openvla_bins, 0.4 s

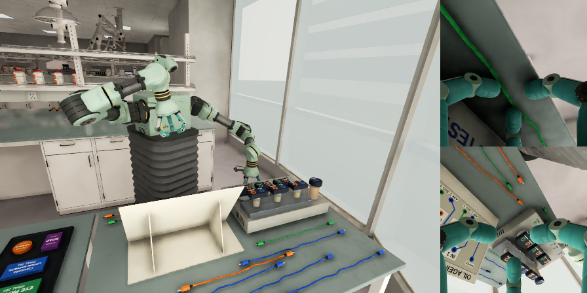R -197 -57 908, 14 86 50, 68 -45 58, 39, tips 0 -28 133, 24 14 132, -24 14 132. L 176 252 1292, -4 94 33, -36 -32 88, 29, tips 0 21 132, 21 -12 133, -19 -11 132. Base. Camera 658, 4 -94 -33

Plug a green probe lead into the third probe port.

128 128 128 128 128 128 71 128 128 128 128 128 128 128 128 128 129 121 126 128 129 128 52 128 128 128 127 129 127 128 128 129 128 128 128
